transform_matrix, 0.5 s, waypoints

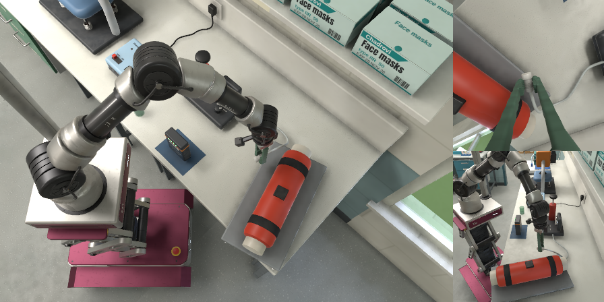R 619 138 100, 6 1 -100, -42 91 -2, 16. Camera 485 -327 1224, 1 40 -92, 100 -1 1
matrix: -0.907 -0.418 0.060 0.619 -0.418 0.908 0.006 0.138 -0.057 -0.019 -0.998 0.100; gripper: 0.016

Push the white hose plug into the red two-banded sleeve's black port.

matrix: -0.944 -0.155 0.291 0.629 -0.153 0.988 0.030 0.108 -0.292 -0.017 -0.956 0.124; gripper: 0.000
